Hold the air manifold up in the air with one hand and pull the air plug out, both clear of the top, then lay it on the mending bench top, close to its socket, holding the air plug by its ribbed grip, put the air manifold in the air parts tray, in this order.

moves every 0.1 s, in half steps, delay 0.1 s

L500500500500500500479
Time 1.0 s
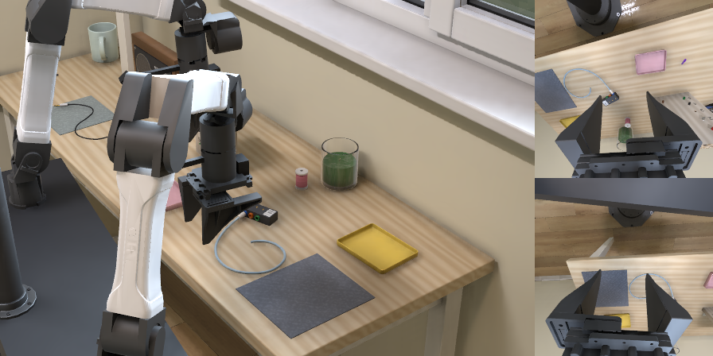C530 R467715565501600500454500589075 L454707638498600500455499589075

L509508499499508497500
L524518498501518492500
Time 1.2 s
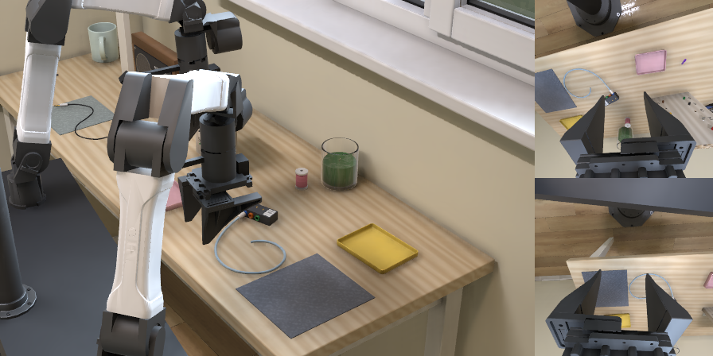C530 R467715565501600500454500589075 L455707638498600500455499589055

L546536498499534485500
L564554494499550480500
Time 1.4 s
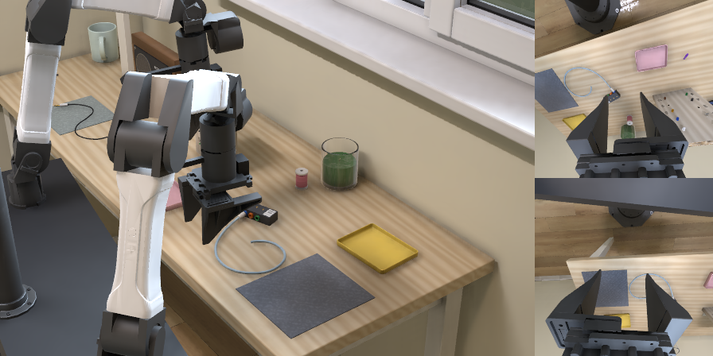C530 R467715565501600500454500589075 L457708638502600501460500592054

L578566491498562478500
L585570489498566476500
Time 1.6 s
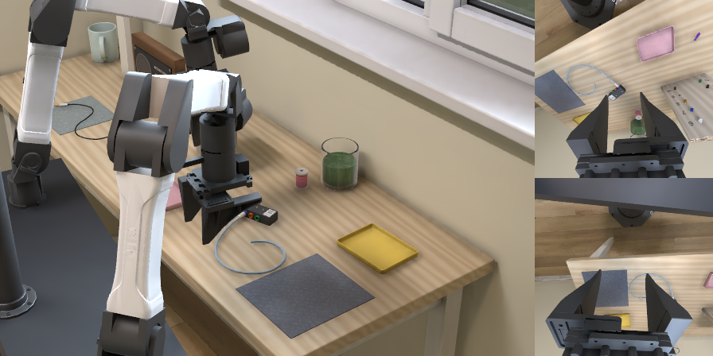C530 R467715565501600500454500589075 L463712638508600500474502597054

L590570489498566476500
L592570489499568474500
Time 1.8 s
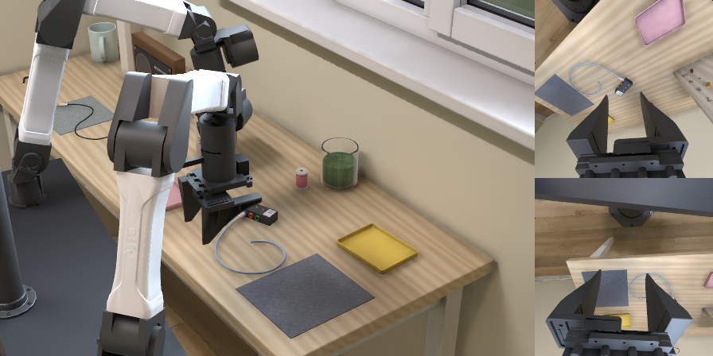C530 R467715565501600500454500589075 L470718637516599497494504600054

L590572489501568475500
L585572489499568474500
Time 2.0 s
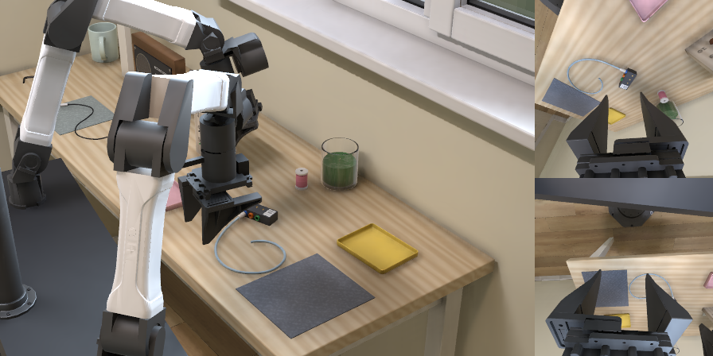C530 R467715565501600500454500589075 L478723637523597494514503599054

L581580488498564476500
L577592484499562478500
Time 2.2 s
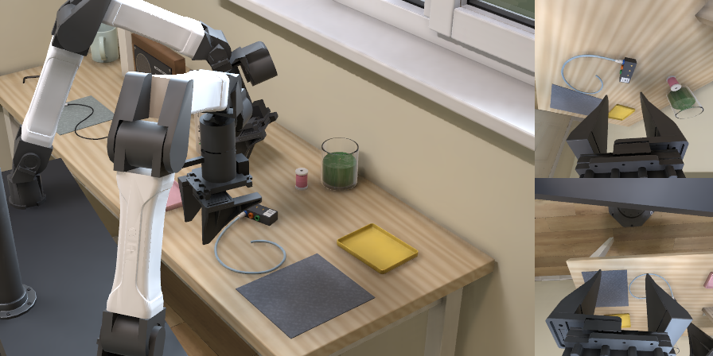C530 R467715565501600500454500589075 L486728636529595489533501594054

L562596483500548483500
L542592484500532489500
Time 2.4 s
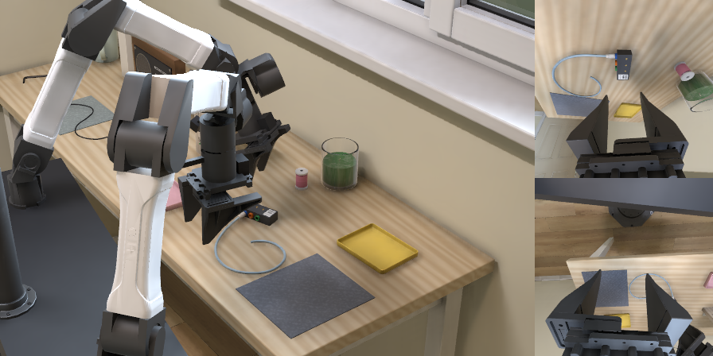C530 R467715565501600500454500589075 L493735635533593484549498587054

L521568489
L507544492
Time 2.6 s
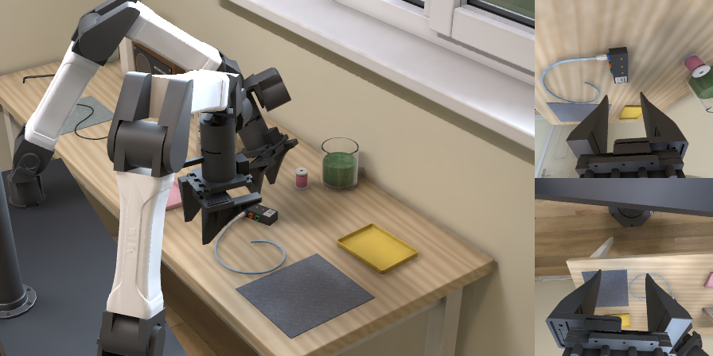C530 R467715565501600500454500589075 L496741634535592481556496583054

hold
hold
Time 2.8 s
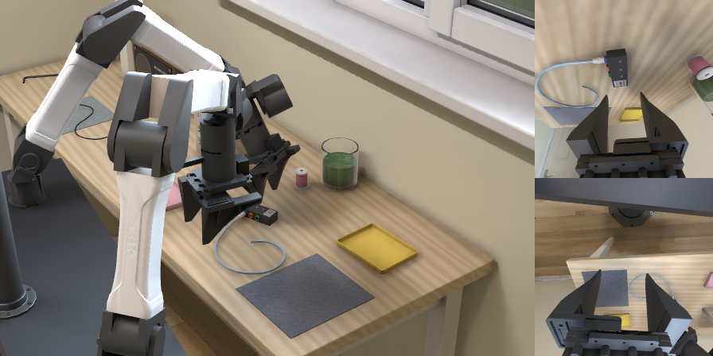C530 R467715565501600500454500589075 L497744634535592481556495583054

L496518492
L499532491493504506500
L499546491491506507500
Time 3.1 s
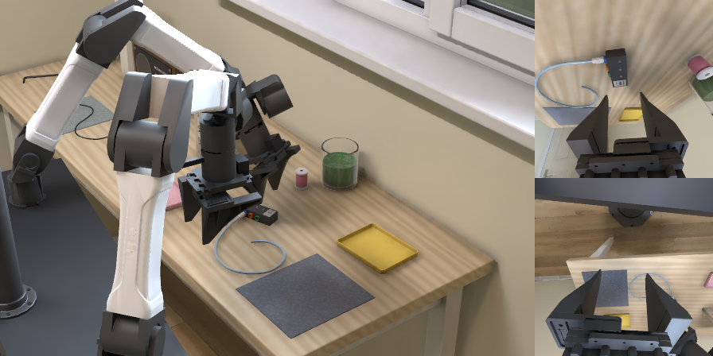C530 R467715565501600500454500589075 L497744634536591481556495583054

L503554491488506508500
L507552492490506505500
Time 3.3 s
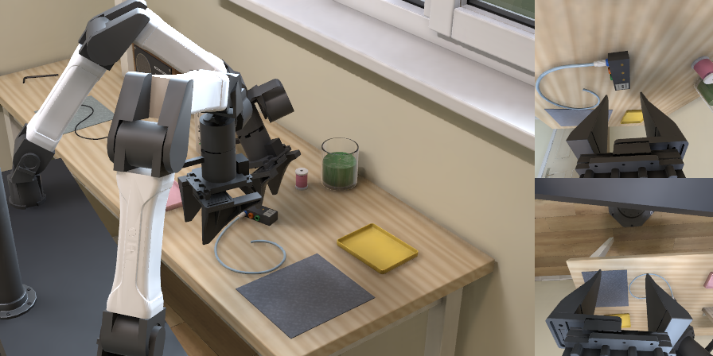C530 R467715565501600500454500589075 L497747634533592478557499582054

L510546497493504502500
L506542500496502500500
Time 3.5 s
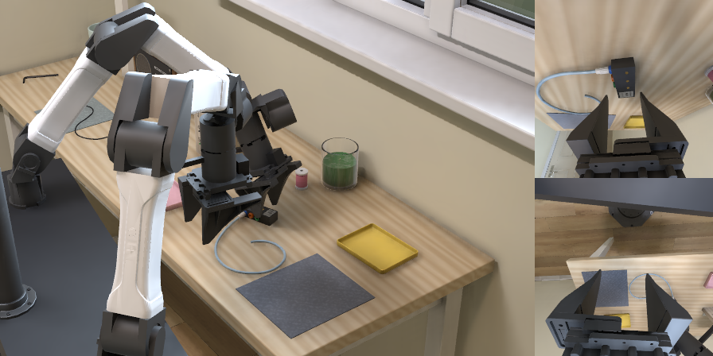C530 R467715565501600500454500589075 L497752633530592475558503581054

L506532502
hold
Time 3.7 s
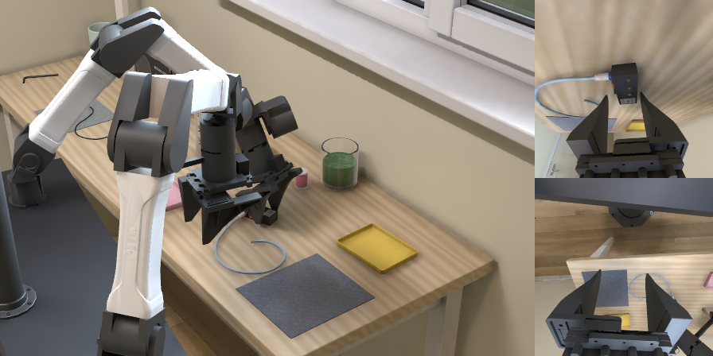C530 R467715565501600500454500589075 L497755632530592474559504581054

hold
L505510504498500499460
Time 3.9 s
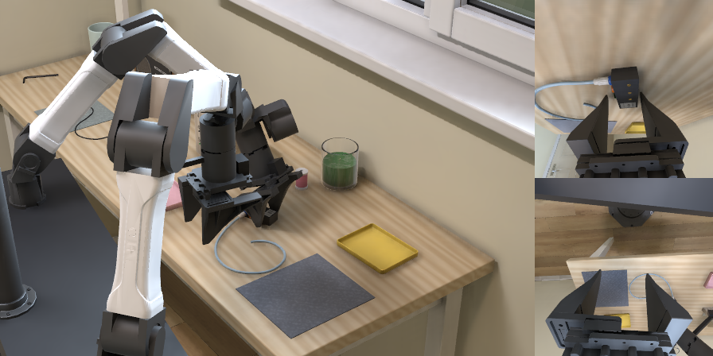C530 R467715565501600500454500589075 L497756632530592473559504581054

L503510503498500499460
L504510501500500500460
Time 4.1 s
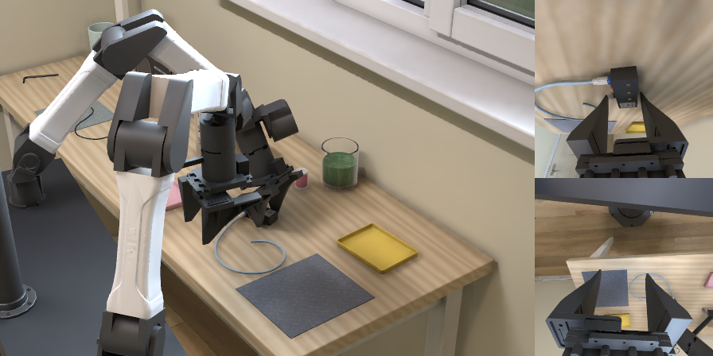C530 R467715565501600500454500589075 L497756632530592473559504581052

L502510501500500500470
hold
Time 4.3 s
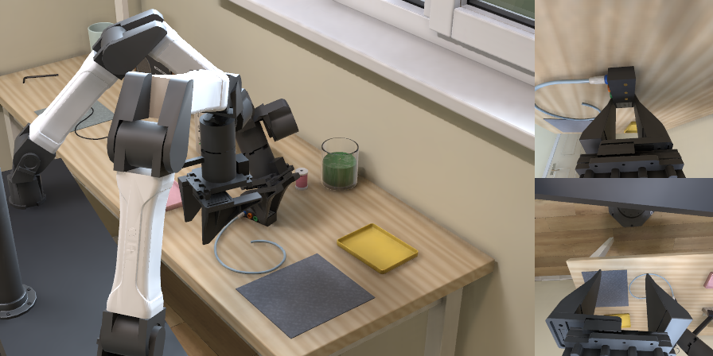C530 R467715565501600500454500589075 L497756632530592473559504581029

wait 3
L504486501
L505462498501502498500
L511442476501506498500
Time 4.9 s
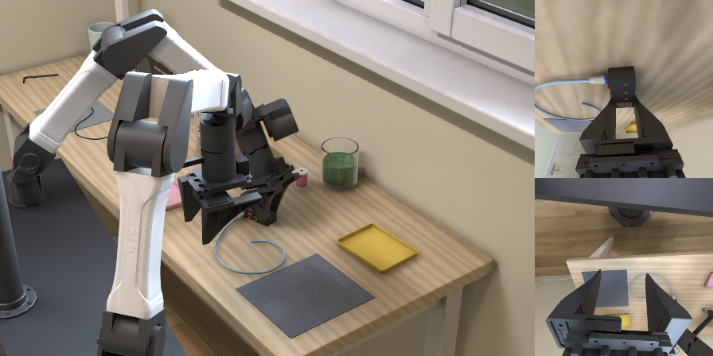C530 R467715565501600500454500589075 L497756632530592473559504581029

L522430453500512494500
L538436420501520492500
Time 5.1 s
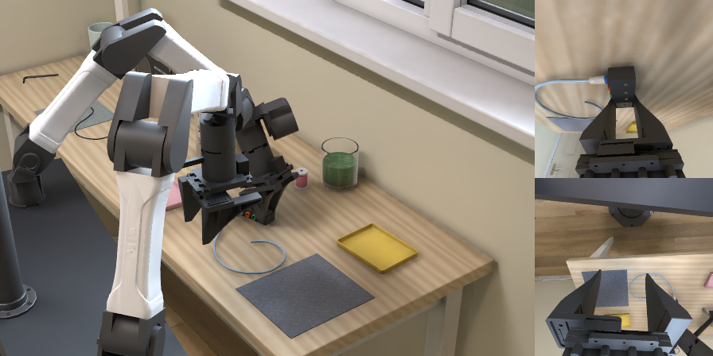C530 R467715565501600500454500589075 L496754631528592473559506580029

L547454396501524492500
L545474384503526493500
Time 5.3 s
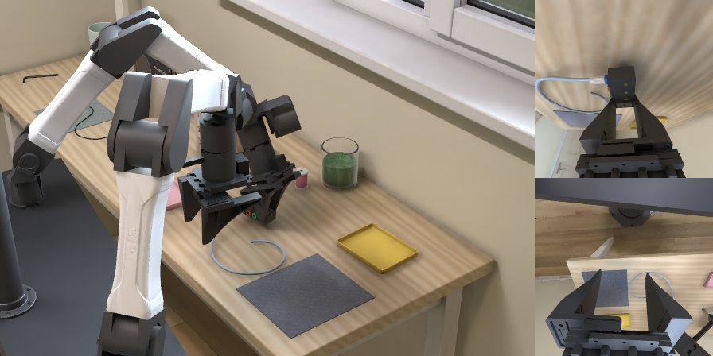C530 R467715565501600500454500589075 L498751626526592471563506577029

L536498387501526496500
L518532417502518501500
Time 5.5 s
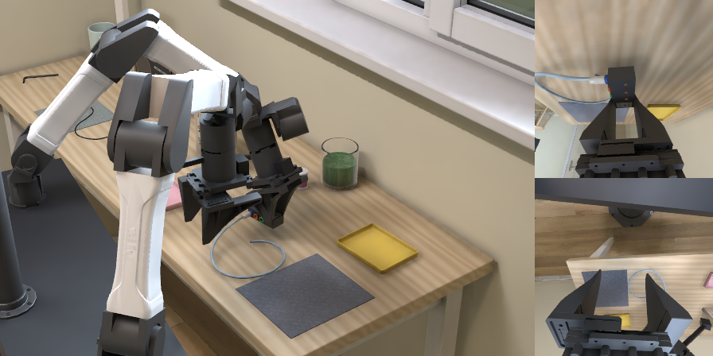C530 R467715565501600500454500589075 L502747616527591469570504572029

L502554449502510505500
L495548474
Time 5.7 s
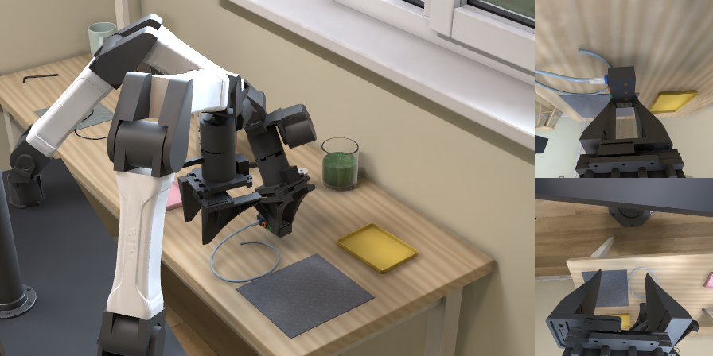C530 R467715565501600500454500589075 L504748608526591468574502567029

L502526490
hold
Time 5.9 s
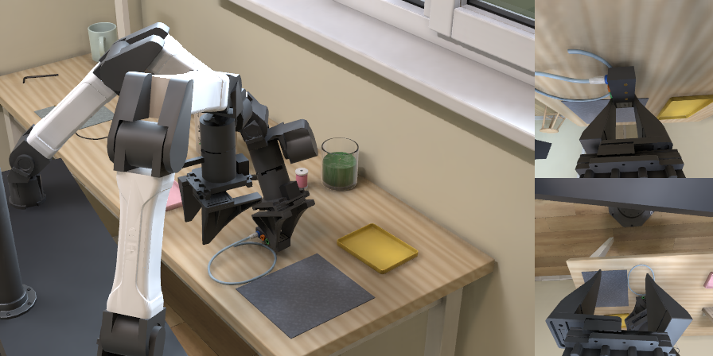C530 R467715565501600500454500589075 L503753605523592468576504565029

hold
L512504502500506500500
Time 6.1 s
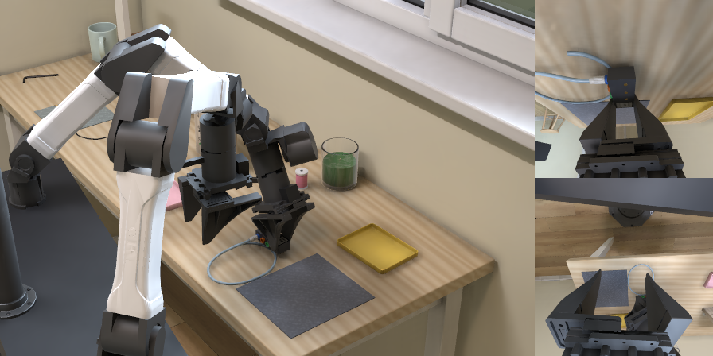C530 R467715565501600500454500589075 L503753605523592468576504565029

L521502506500512500500
L530498505498518499500
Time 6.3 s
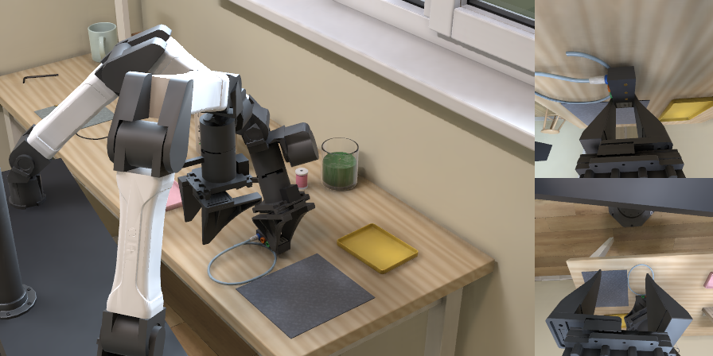C530 R467715565501600500454500589075 L504753605522592468577504564029

L531498507499520497500
L529506509497518497500
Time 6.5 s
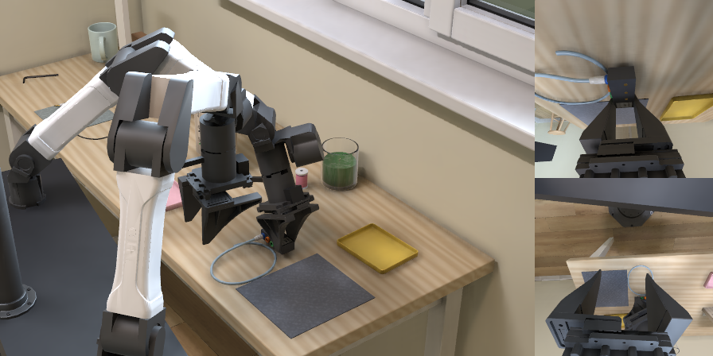C530 R467715565501600500454500589075 L506753605520592466580504559029

L522518508498514499500
L517526506498510499500
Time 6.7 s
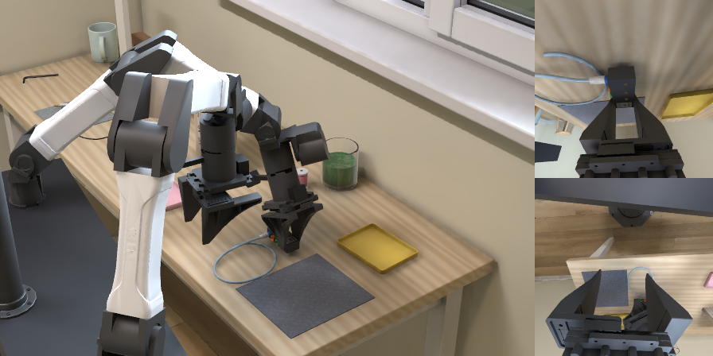C530 R467715565501600500454500589075 L508753606519592465583504555029

L511530504
L506522502
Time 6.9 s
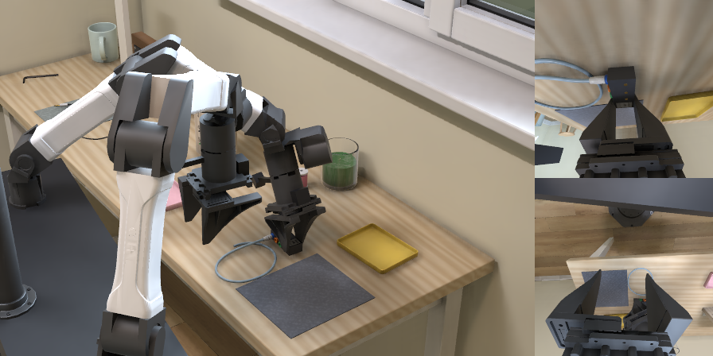C530 R467715565501600500454500589075 L509756606518592465585504553029

hold
hold
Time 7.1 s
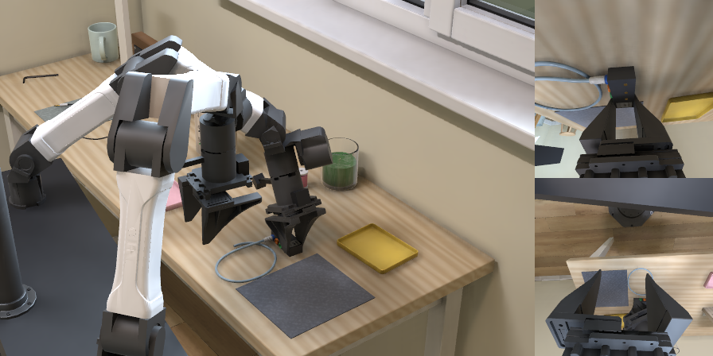C530 R467715565501600500454500589075 L510756606518592464585504553029

L504516501498500499517
hold
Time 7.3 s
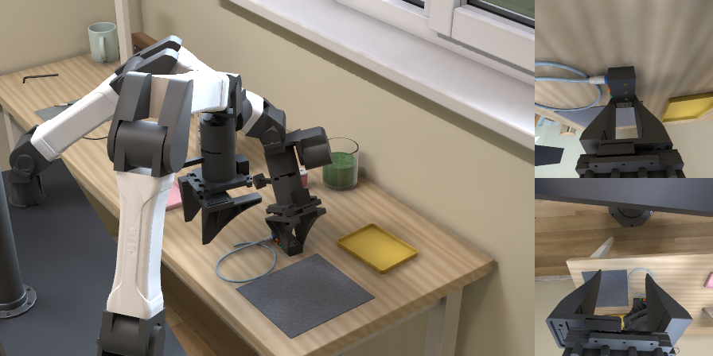C530 R467715565501600500454500589075 L510756606518592464585503553030

hold
hold
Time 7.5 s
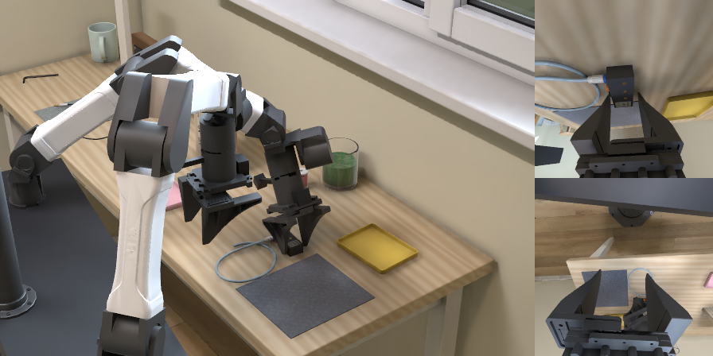C530 R467715565501600500454500589075 L510756606519591464585503553046

R507504503503494499479 L499502504
R522508508507482498500 L495474507499496502500
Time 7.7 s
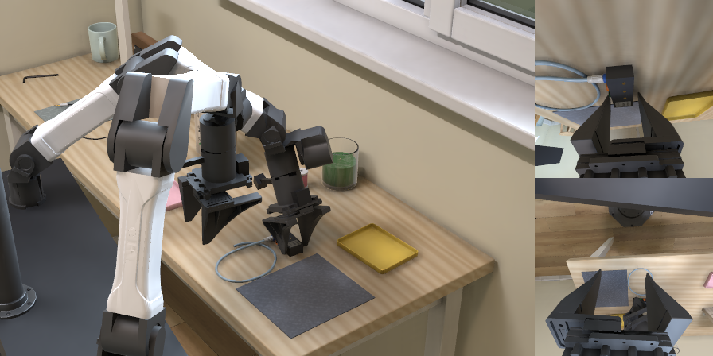C530 R467715565501600501454500589074 L510756606519591464585503553046

R539518517514466497500 L482442515495482502500
R559528524519450494500 L461406524491462501500
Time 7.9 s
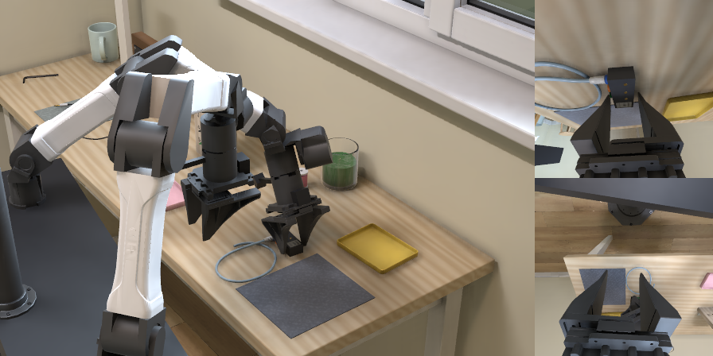C530 R469716566502600503449498586054 L509755607518592464584504554046

R572540531524440494500 L442382534488442498478
R575546534524434492500 L430378538487428495500
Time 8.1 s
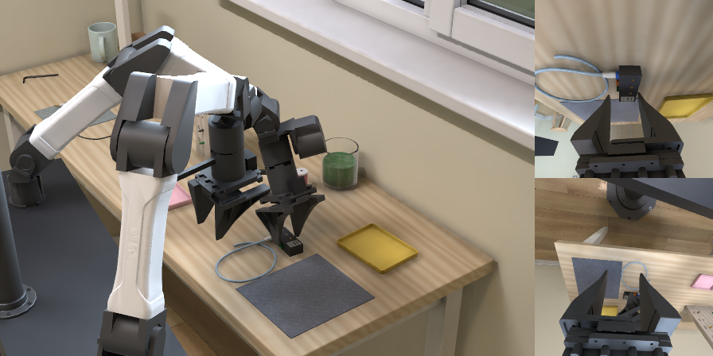C530 R474717568503599511436494577054 L505748609521591464577507563046

R573548538524432492500 L427396535486422497500
R572546542526432493500 L428418527485420501500
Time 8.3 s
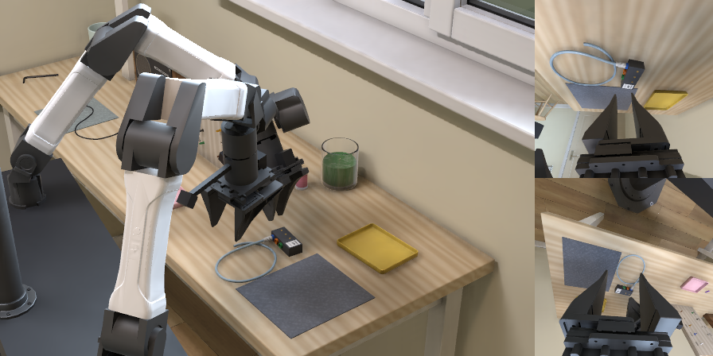C530 R481721572503598519422490562054 L500738612531589467562508578024

R571546545526432495500 L438440517484420503500
R569546549526432495500 L450456509484418503500
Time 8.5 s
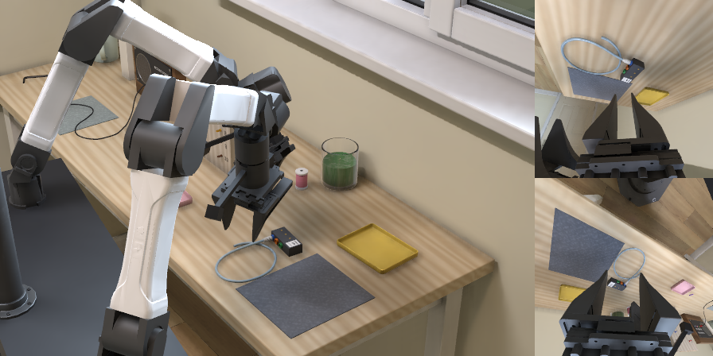C530 R487724576501596528411488544054 L495731614538587470542512590024

R568544559526430493500 L464464504484418503500
R566540569529432492500 L476466502485418501500
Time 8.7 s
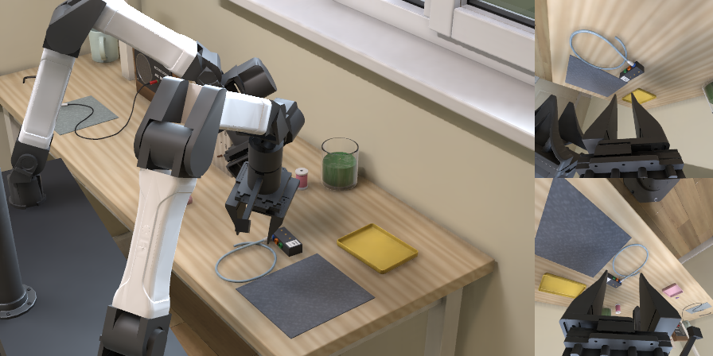C530 R492728579496594533404487524054 L490728614544587476519517597024

R563538577531432492500 L481466499485418499500
R561540582531432492500 L484468498485418499500
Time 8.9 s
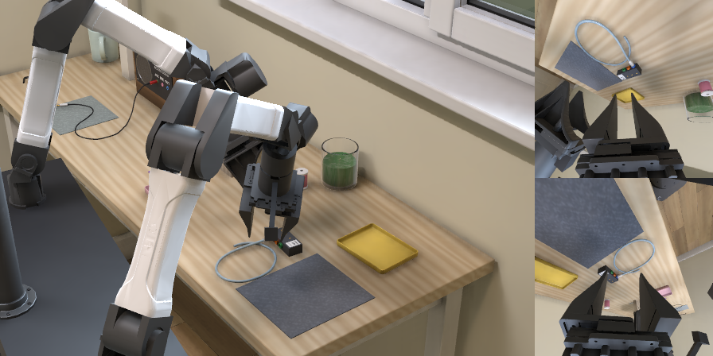C530 R498731585490591540401488503054 L489726615548586483495522598024

R558546586531430492500 L485470494488428498500
R555556589529432492500 L486476493490442498500
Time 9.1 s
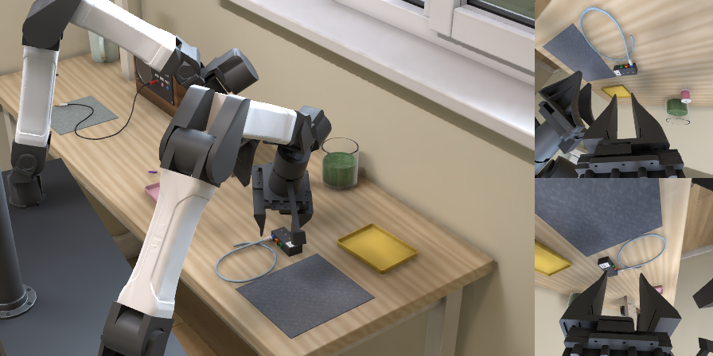C530 R503734592484588545402492482054 L487723615551586491472526593024

R542562576524442494500 L489482494494460498500
R524566556514460497500
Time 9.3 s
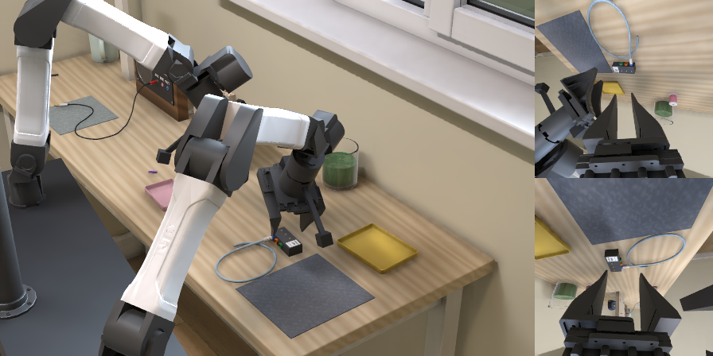C530 R507738600477584549408497462054 L486722614552586497458528586024

R508556535506478500500
R504538517
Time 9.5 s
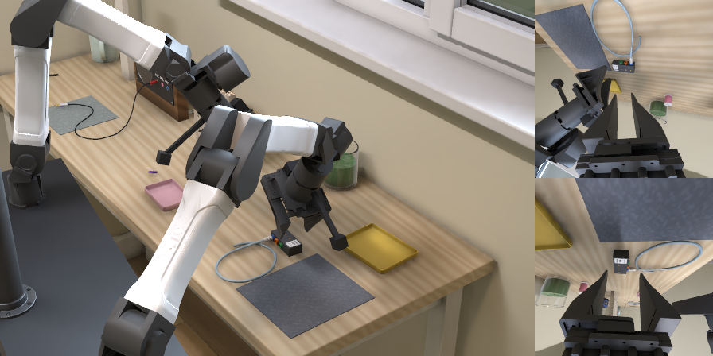C530 R509743604473582550412501452054 L486721614552585500453529583024

hold
hold
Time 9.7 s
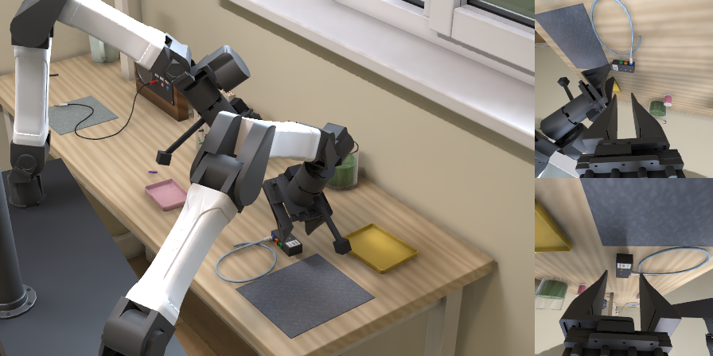C530 R510745606472582550413501450054 L486721614552585500453529583024

hold
R495526502500498500500
R492542505501500498500
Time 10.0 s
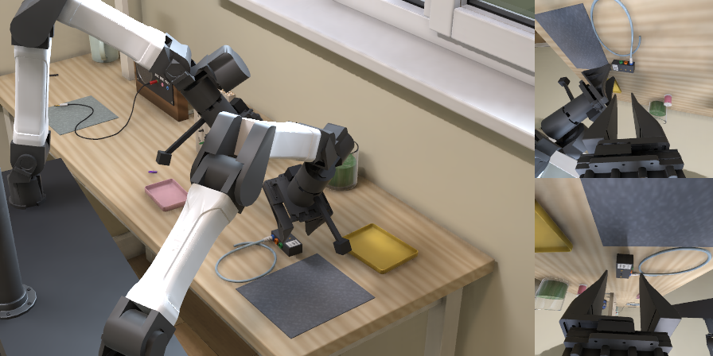C530 R510745606472582550413501450054 L486721614552585500453529583024

R492556504
R488562498498500499500
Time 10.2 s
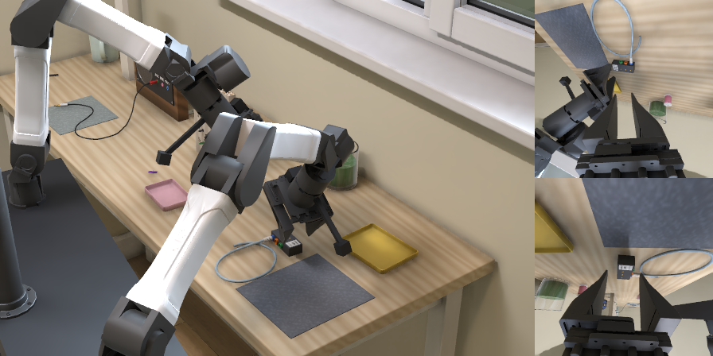C530 R510747607473582551413502450054 L486721614552585500453529583024

R489550496
hold
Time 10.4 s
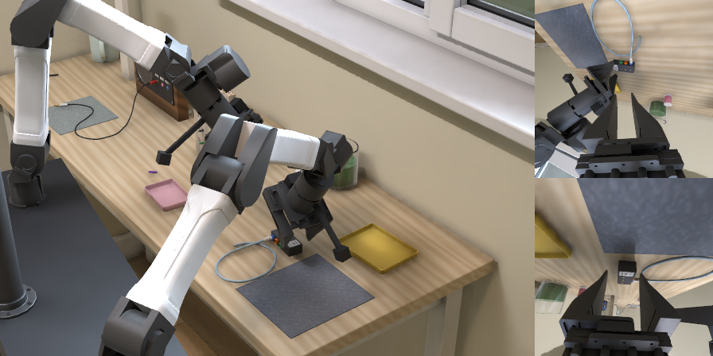C530 R509750607474582552413504450054 L486721614552585500453529583024

R493524495
R491522495496500500460
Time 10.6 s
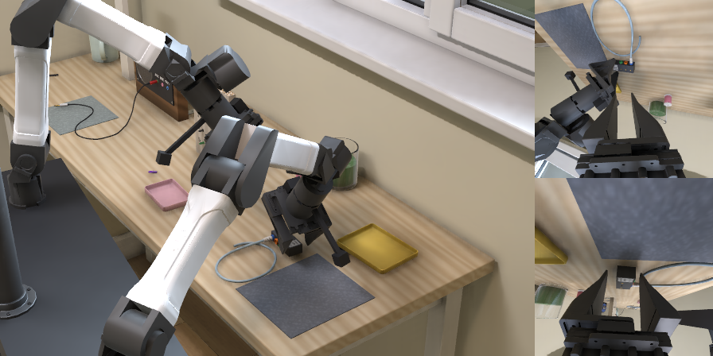C530 R509752607474581552413504450054 L486721614552585500453529583024

R492522493496500500460
R492522493496500500460
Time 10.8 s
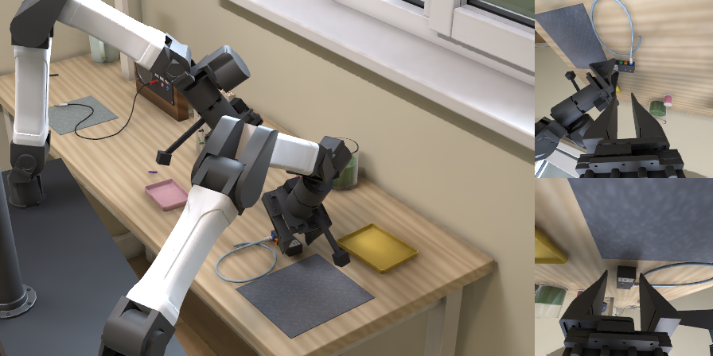C530 R509752607474581552413504450045 L486721614552585500453529583024

R494520493496500500490
R494520493495500502490
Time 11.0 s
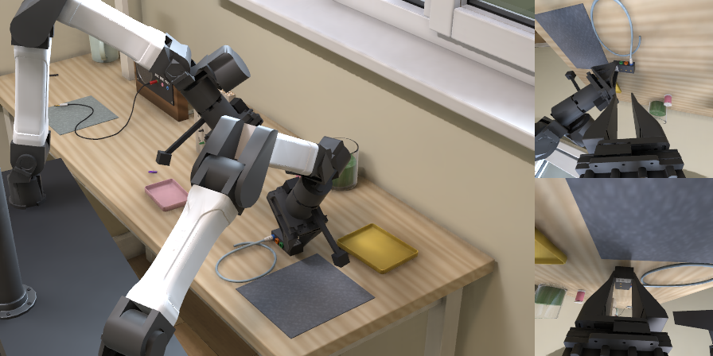C530 R509752607474582552413504450030 L486721614552585500453529583024

R494520493497500503490
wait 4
R497494497497500501500 L504504495502496501500
R498466499502500501500 L513516494504494501500
R499440502511500506500 L524530494507494503500
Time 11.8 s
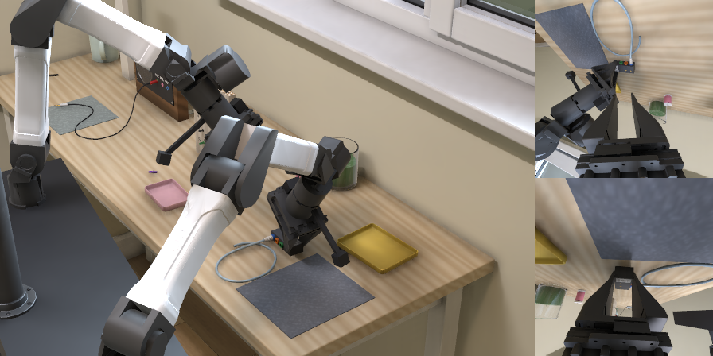C530 R509752607474582552413504450030 L486721614552585500452529583024

R501416509522500508500 L533542497509494503500
R500406511529500513500 L540548500507494503500
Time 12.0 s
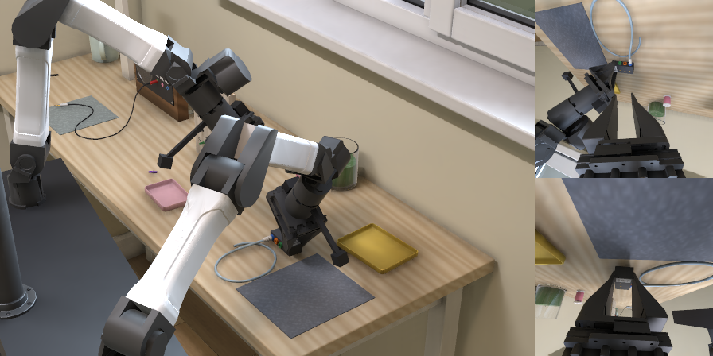C530 R509751607473581552413503450030 L487723613551586503451527583024

R505410510535500515500 L542546503506494500500
R505428508533500514500 L539538504
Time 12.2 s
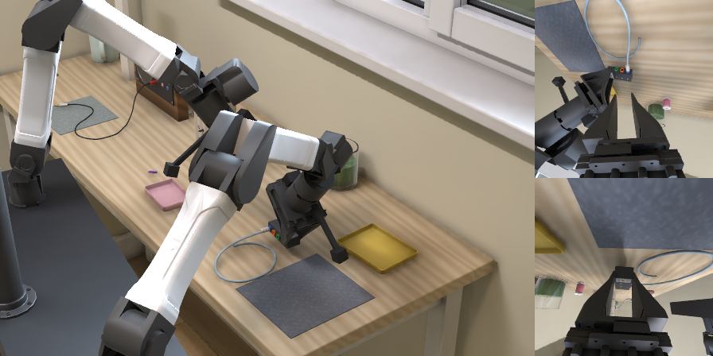C530 R508744607469575558413502450030 L490728614549587506449523583024

R502446505529500513500 L531530503
L523518500
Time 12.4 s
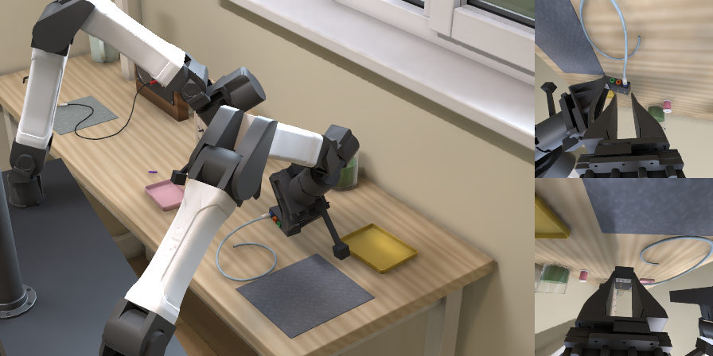C530 R509740607466570563413503451030 L492731614549587508448522582024

R499474504
hold
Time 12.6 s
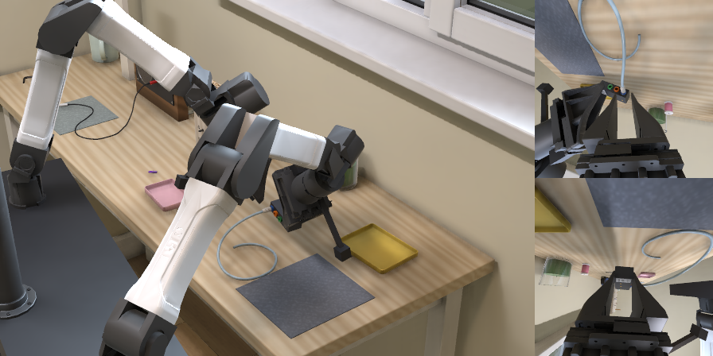C530 R509738607464565567413503451030 L493733614549587507448522582024

hold
L518510498
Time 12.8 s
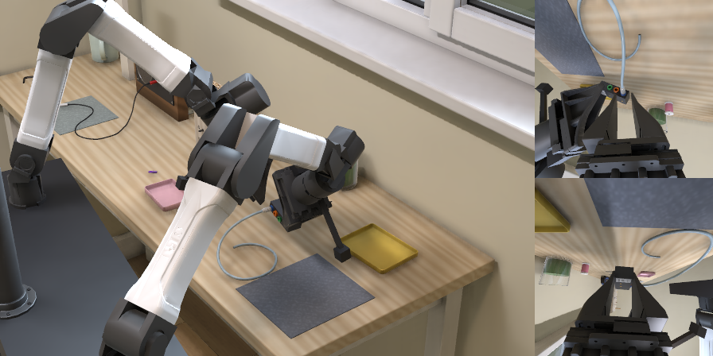C530 R509738607464565567413503451030 L493733614549587507448522582024

L523520496499500497500
L527530495
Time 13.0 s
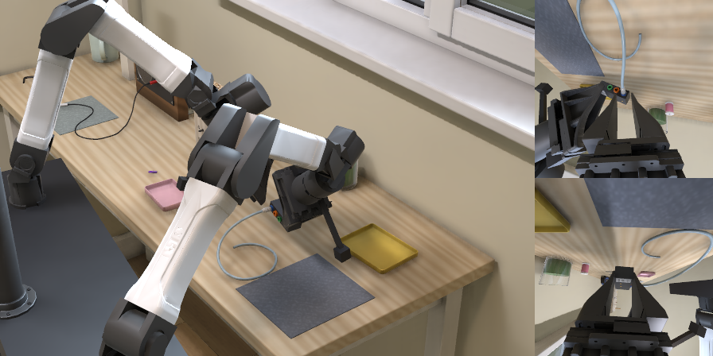C530 R509738607464565567413503451030 L494734614549587507448522582024

L526532495498502499500
L523522496
